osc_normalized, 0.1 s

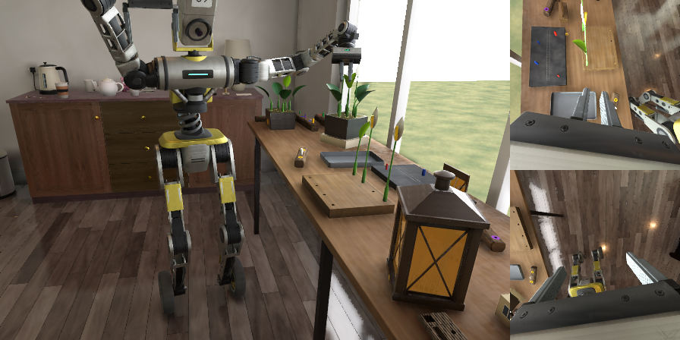R 428 -184 1303, 0 0 -100, 0 -100 0, 110. L 282 543 1159, 48 -26 -84, -47 -88 0, 20. Base. Camera 1499 -288 1315, -88 33 -35, 35 94 1

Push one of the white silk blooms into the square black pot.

[0.000, 0.000, 0.000, 0.000, 0.000, 0.000, -1.00, 0.043, -0.025, -0.019, 0.000, 0.000, 0.027, 0.64, 0.000, 0.000, 0.000]
